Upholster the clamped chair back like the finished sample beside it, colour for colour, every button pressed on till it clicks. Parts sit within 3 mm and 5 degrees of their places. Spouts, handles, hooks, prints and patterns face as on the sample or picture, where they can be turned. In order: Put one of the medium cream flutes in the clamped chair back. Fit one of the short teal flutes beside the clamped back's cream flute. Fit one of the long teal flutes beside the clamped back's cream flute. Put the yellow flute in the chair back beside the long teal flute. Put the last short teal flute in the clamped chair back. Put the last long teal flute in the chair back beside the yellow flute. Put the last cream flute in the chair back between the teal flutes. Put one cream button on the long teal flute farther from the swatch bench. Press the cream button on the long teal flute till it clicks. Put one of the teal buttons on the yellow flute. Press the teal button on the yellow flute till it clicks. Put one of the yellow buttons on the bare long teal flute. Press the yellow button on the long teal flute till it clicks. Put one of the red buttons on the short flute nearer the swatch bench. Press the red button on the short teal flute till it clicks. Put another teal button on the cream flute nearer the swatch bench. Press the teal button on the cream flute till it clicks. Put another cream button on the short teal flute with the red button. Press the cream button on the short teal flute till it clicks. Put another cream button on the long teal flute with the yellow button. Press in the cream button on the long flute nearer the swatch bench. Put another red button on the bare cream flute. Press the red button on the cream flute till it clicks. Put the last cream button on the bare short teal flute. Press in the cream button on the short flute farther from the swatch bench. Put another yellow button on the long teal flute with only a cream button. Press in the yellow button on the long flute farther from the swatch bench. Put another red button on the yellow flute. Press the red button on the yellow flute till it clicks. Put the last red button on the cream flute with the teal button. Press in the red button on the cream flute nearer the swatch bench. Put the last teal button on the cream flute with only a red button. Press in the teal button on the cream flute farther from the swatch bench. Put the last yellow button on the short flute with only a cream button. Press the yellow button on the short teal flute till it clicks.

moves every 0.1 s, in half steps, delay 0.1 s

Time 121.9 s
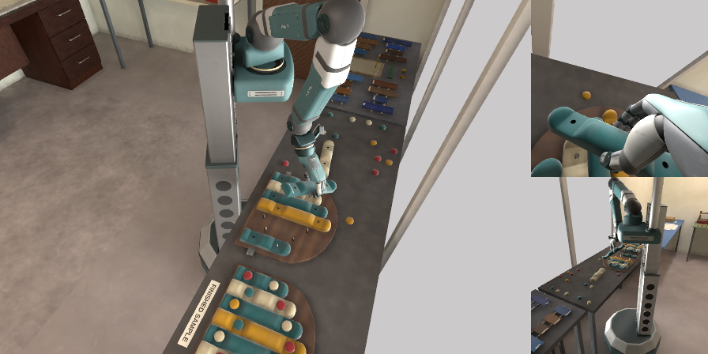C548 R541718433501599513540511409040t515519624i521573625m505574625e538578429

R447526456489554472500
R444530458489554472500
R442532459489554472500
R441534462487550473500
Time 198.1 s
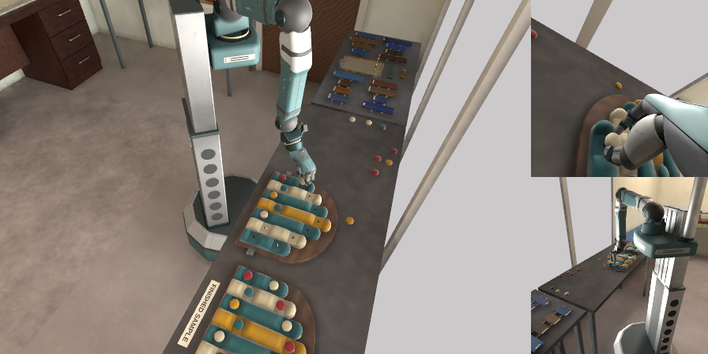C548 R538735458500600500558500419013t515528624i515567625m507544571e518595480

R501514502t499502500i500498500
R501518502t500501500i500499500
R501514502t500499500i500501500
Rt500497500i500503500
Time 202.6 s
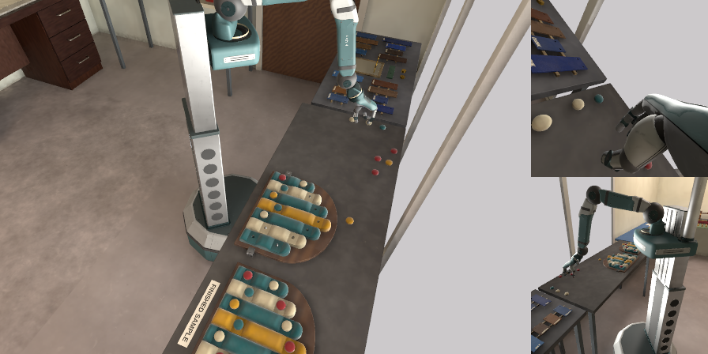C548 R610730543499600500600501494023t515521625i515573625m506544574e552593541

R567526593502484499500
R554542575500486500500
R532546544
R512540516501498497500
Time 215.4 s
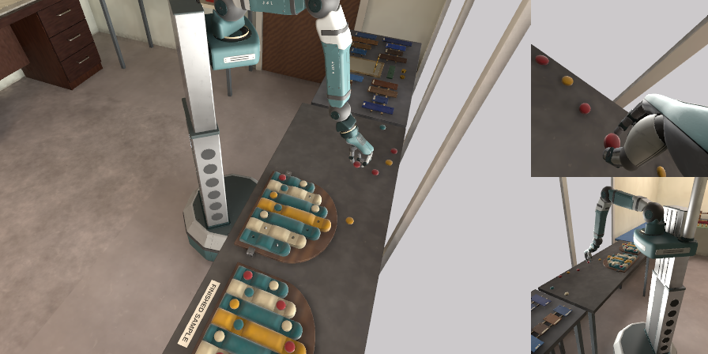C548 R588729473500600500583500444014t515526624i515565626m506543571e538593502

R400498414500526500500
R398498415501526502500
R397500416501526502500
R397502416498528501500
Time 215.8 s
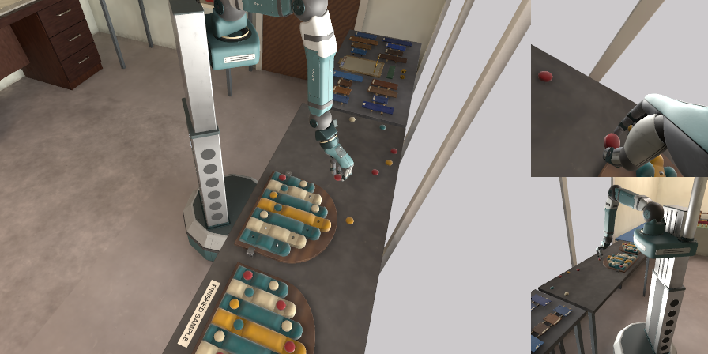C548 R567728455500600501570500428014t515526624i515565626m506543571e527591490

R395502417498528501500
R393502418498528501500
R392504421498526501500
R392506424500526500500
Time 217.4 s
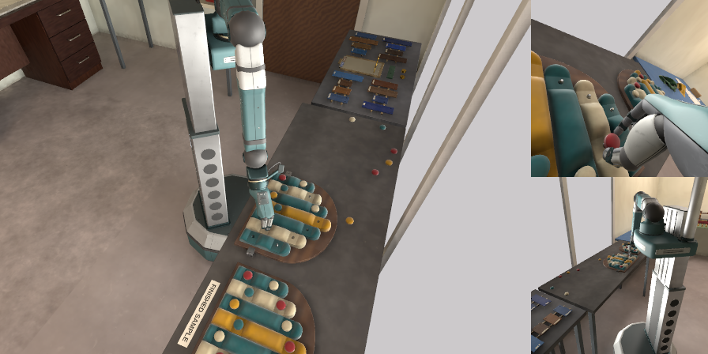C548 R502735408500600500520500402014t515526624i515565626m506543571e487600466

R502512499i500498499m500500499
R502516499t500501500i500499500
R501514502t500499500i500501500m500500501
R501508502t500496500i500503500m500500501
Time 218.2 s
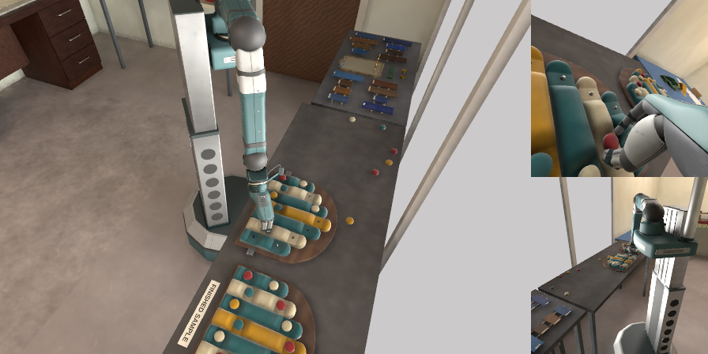C548 R503738408500600500520500402017t515523624i515567626m506543572e487603465

R501492502t500508500i500493500m500500502
Rt501505500i501496500
Rt501502499i501496499
Rt501503499i501496499m500500498
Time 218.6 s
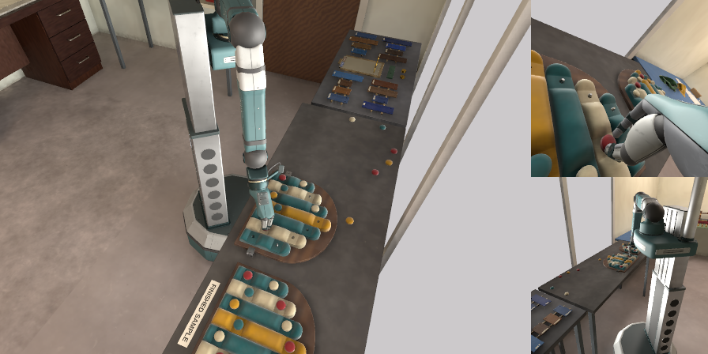C548 R503736408500600500520500402004t515532625i515560626m506543574e487601466

Rt500502500i499500500m500500501
Ri500501500m500500501
R500506500
R500516500i500501500
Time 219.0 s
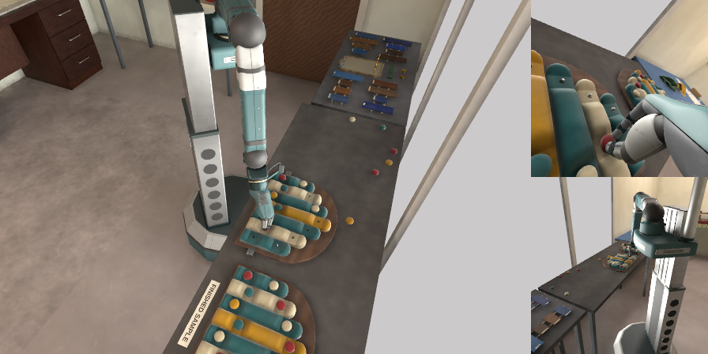C548 R503736408500600500520500402001t515535624i516558625m506543575e487601466

R500526500
R498532501
R499532503
R499532503503500501500
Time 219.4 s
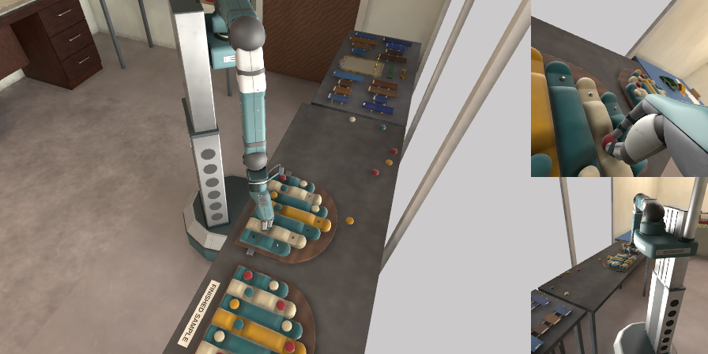C548 R503738408500600499520499402002t515534624i516558625m506543575e487604465

Rt500503500i500498500m500500499
Rt501507498i501495498m500500497
R499528503m500500498
R499514503t500503499i500500499
R499496503t500494500i499508501m500500501
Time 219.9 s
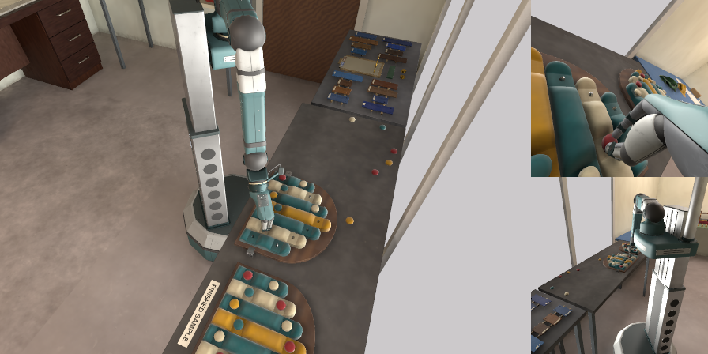C548 R503738408500600499520499402003t515533624i516558625m506544573e487604465

R499478503t500488501i499513501m500500502
R504462507t500486501i499514501
R528464537500492500500t500491500i500508500
R556476569500486500500t500496500
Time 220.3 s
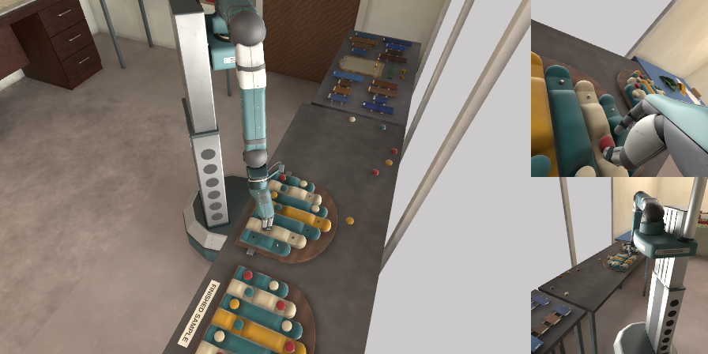C548 R503734409500600500520500402018t515524625i515570626m507544574e487599466

R572486590500480500500t500499500
R579492598500478500500
R581494601500476500500
R584494602502474499500
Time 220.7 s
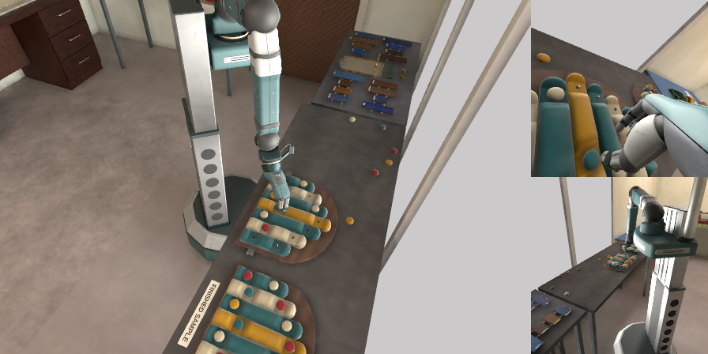C548 R517730426500600499534500406023t515520625i515573625m506544574e497591470

R585496601502474499500
R584496602502472499500
R582496603500472500500
R581498606502470499500
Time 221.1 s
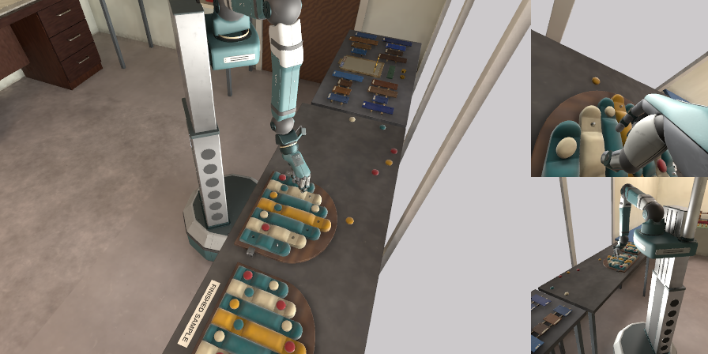C548 R534729448500600500552500414023t515520625i515573625m506544574e511588478

R581500608502470499500
R581500608502468499500
R577500610500468500500
R574498610500468500500
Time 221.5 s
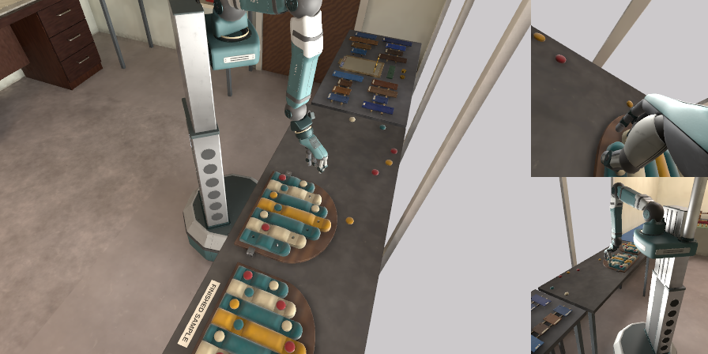C548 R551728470500600500570500429023t515520625i515573625m506544574e526588490

R574500612502468499500
R573502615502466499500
R571502616500466500500
R568502615502466499500
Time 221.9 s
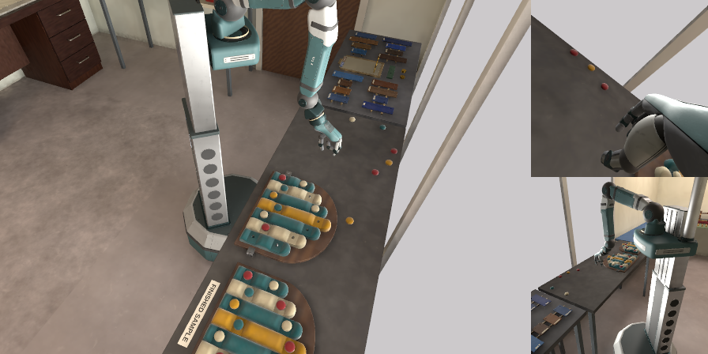C548 R566728494500600500585500448023t515520625i515573625m506544574e539587506

R567502616502468499500
R567504616502468499500
R565504617502470499500
R562504621502470499500
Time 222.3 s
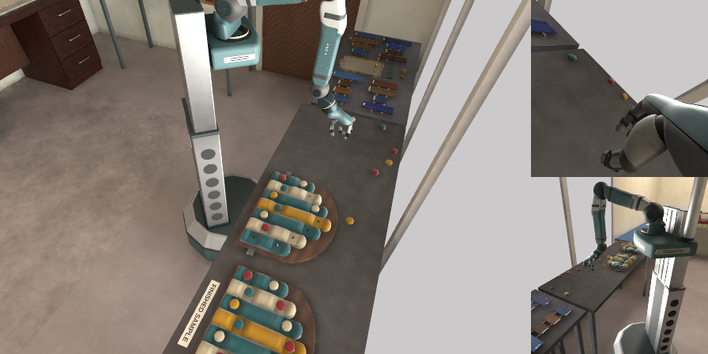C548 R580729518500600500596500471023t515520625i515573625m506544574e547588524

R560504620500470500500
R560506620500470500500
R560506620502474499500
R558508617502476499500
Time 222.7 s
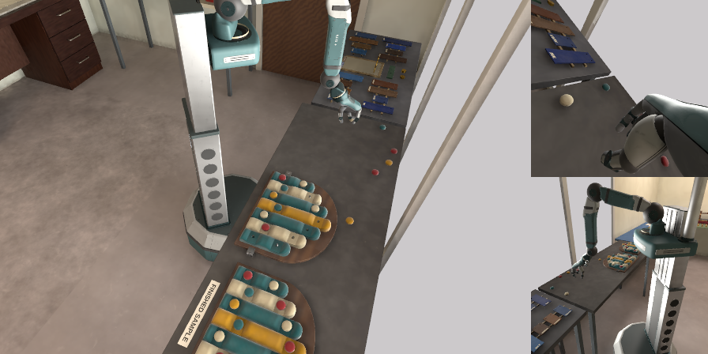C548 R593730543500600500600500493023t515520625i515573625m506544574e551590542

R551524605500478500500
R541540587500482500500
R523544552
R509538520502498499500
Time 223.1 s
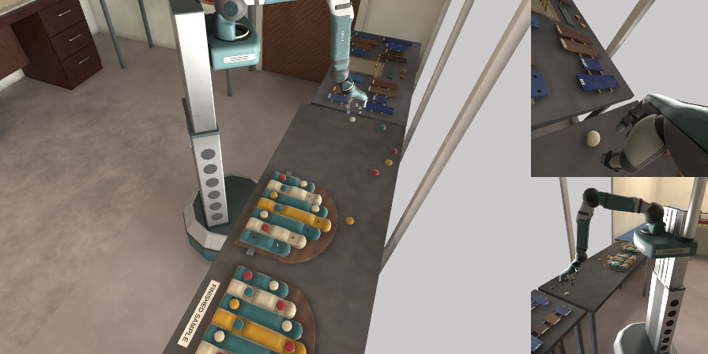C548 R604735564499600500600501509023t515520625i515573625m506544574e553597556

R501522506
hold
hold
hold
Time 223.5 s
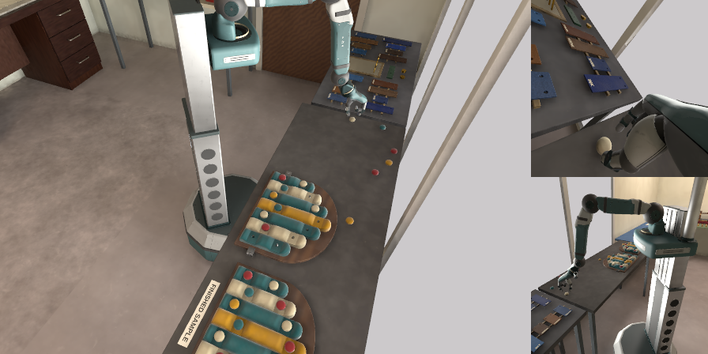C548 R605740567500600500599500510023t515520625i515573625m506544574e554603558

R499518498500498500500
R498534501t500506500i500495500
R498532501
R500522500t500506500i500495500
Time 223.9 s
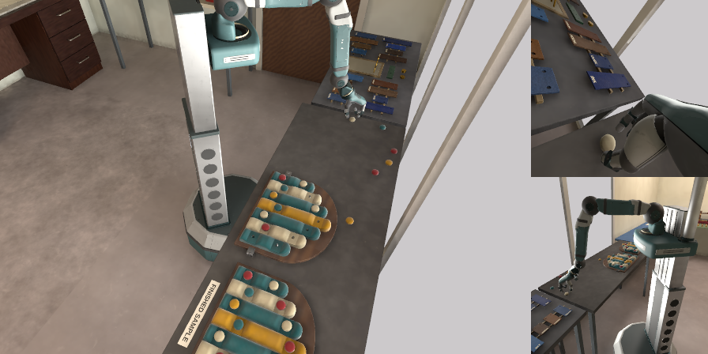C548 R605744567500600500599500511021t515522625i515572625m506544574e554606558

R502512499t500505500i500495500
Rt500505500i500495500
R499504498500500500500t500502500i500498500
Rt500503499i500498499m500500499
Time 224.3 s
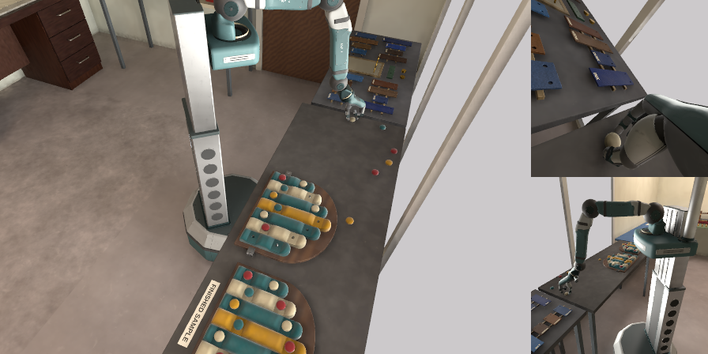C548 R605747568500600500599500511013t515527625i515567626m506544574e554609558

Ri500498499m500500497
Rt500502499
R499502498m500500497
R499490498
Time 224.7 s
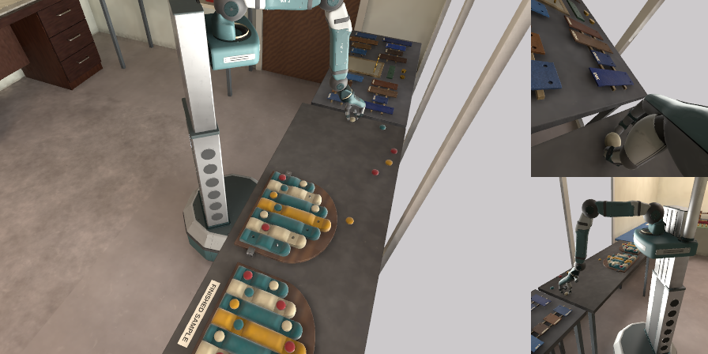C548 R605747567500600500599500511013t515527624i515567625m507544572e554609558

R499474498
R499448498
R494432490500502500500
R481436451500510500500
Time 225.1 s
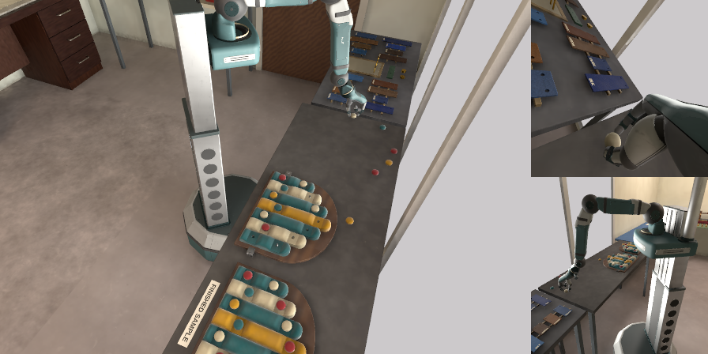C548 R605739567500600500599500511013t515527624i515567625m507544571e554603558

R465454411500518500500
R456474387500524500500
R452488380500526500500
R452494376498528501500
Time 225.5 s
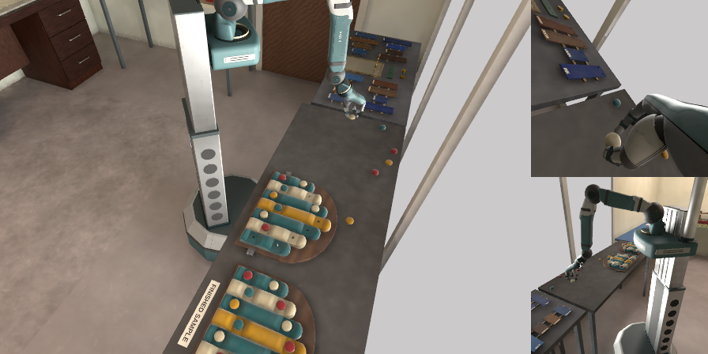C548 R597730548500600500600500496013t515527624i515567625m507544571e552592548

R451494374498530501500
R450496372501530502500
R450496372500532500500
R446496374498532501500
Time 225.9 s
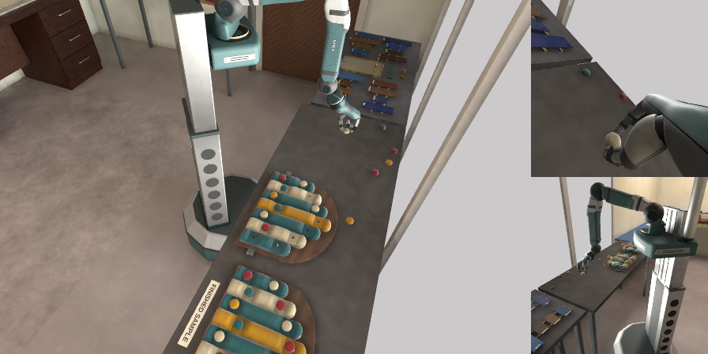C548 R586729522500600501597500474013t515527624i515567625m507544571e549589530

R445498375498530501500
R443498376498532501500
R440498375500532500500
R438498376498532501500
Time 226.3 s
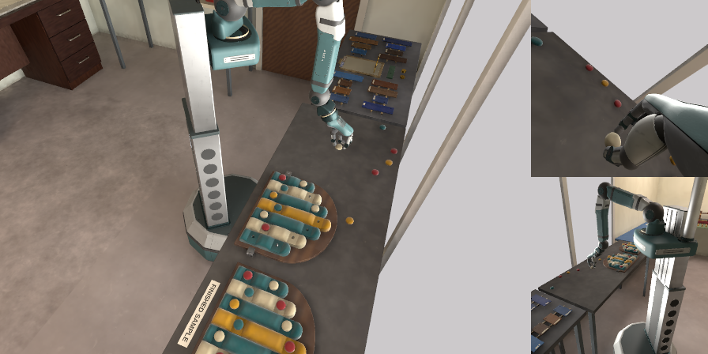C548 R575728496500600500588500452013t515527624i515567625m507544571e542588512

R438500379498532501500
R435500378498532501500
R433500379498530501500
R430502381498530501500
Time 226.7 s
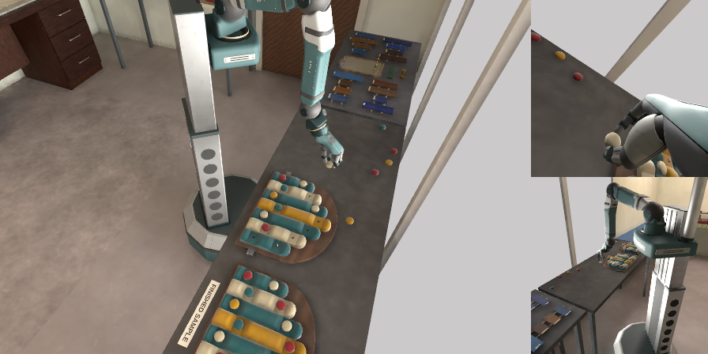C548 R562728470500600500574500433013t515527624i515567625m507544571e532588495

R428502382500530500500
R429502384500528500500
R429500384498526501500
R427502385498526501500
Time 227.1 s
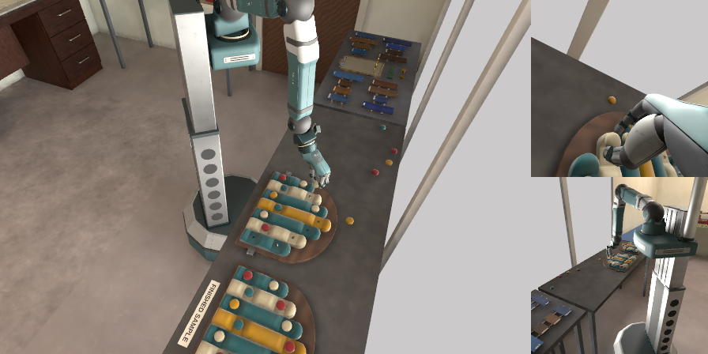C548 R547729445500600501557500418013t515527624i515567625m507544571e519589483

R425504386500526500500
R424504387498524501500
R424504387498522501500
R425506389498522501500
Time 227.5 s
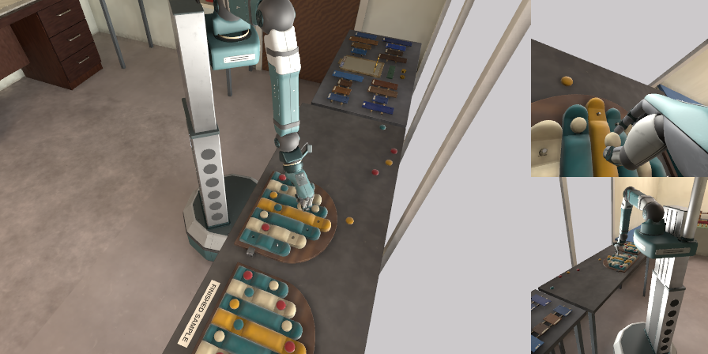C548 R531730421500600501541501409013t515527624i515567625m507544571e505593473

R427506389498520501500
R431508396498518501500
R437512410498516501500
R455520438498510501500
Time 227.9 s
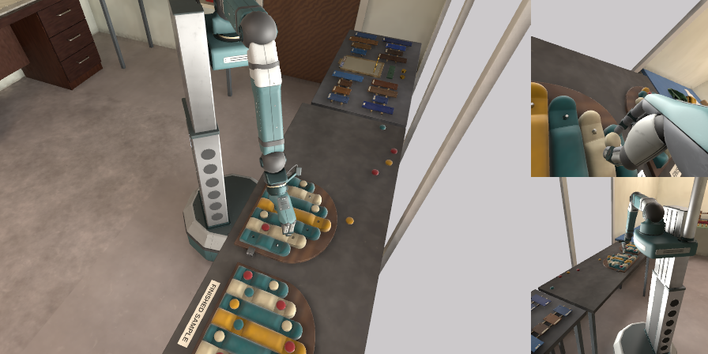C548 R517731398500600501528501404013t515527624i515567625m507544571e494601467

R477526467498506501500
R491518489
hold
hold
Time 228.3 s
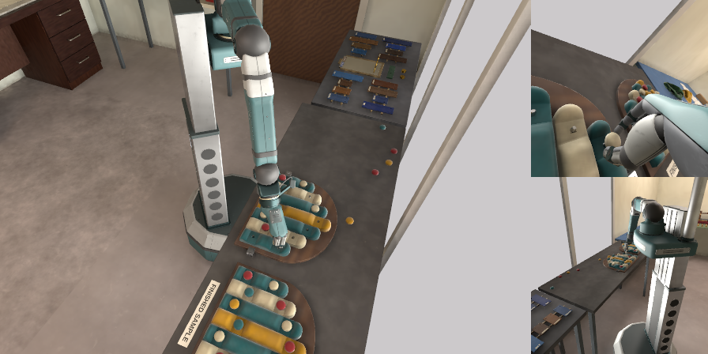C548 R512735391500600500524500403013t515527624i515567625m507544571e490609465

hold
R501508502500500500500
R503516501
R503518501t500501500i500499500
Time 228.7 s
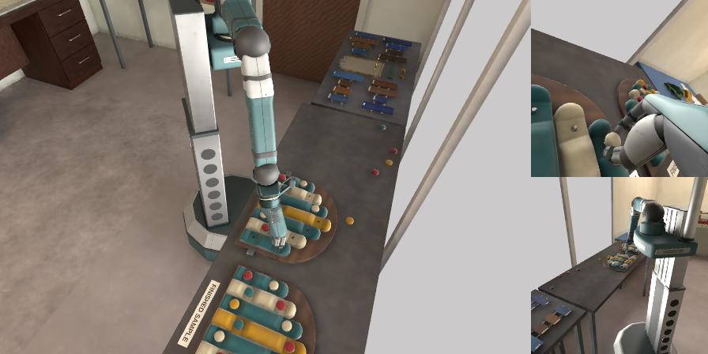C548 R512737392500600500524500403013t515527624i515567625m507544571e490610465

R500514500t500499500i500501500
Rt500496500i500503500
R500498500t500499500i500501500
R500490500t500495500i500504500m500500501
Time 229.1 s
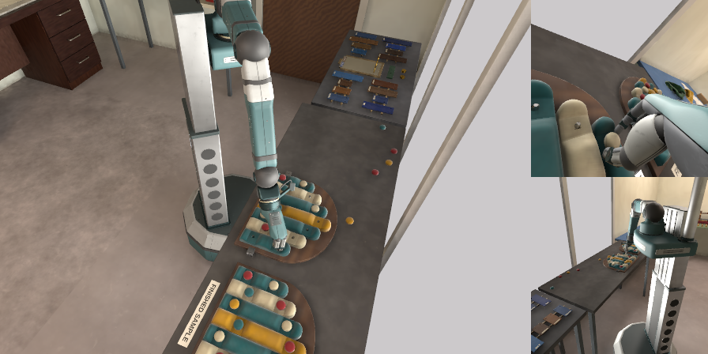C548 R512739392500600500524500403016t515525624i515569625m507544570e490613465

R500486500t500505500i500495500m500500504
R500488500i500490500
R500492500t500504500i500495500
Rt500504499i500498499m500500499
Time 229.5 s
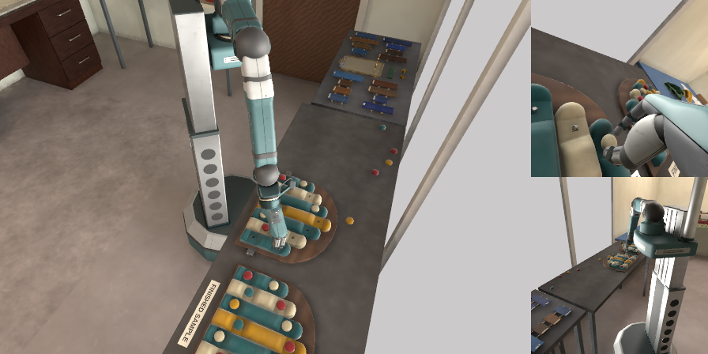C548 R512737392500600500524500403010t515528624i515563626m507544574e490610465

Rt500504500i500496500m499500500
Ri500496500
Rt500503500m500500501
Rt500501500
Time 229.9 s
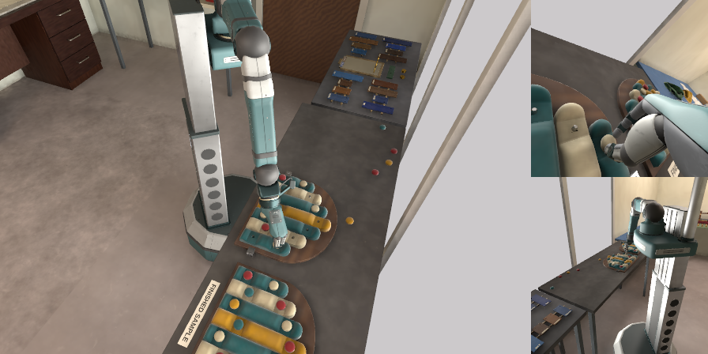C548 R512736392500600500524500403004t515532624i516559625m506544574e490610465

Rt500503499i501496499m500500499
R500506500t500501500i500499500m499500500
R500514500t500504499i501496499m500500499
R500524500t500507498i501493498m500500497
R499536503
